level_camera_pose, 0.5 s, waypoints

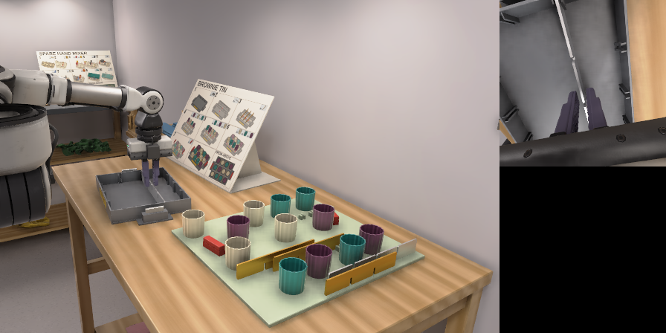R -260 426 1100, -1 100 1, 90 0 44, 13. Base. Camera 467, 1 32 95, 100 -3 0
R435606525499600501590500544013 B500500500

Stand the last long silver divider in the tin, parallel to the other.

R438597523499600500591501542013
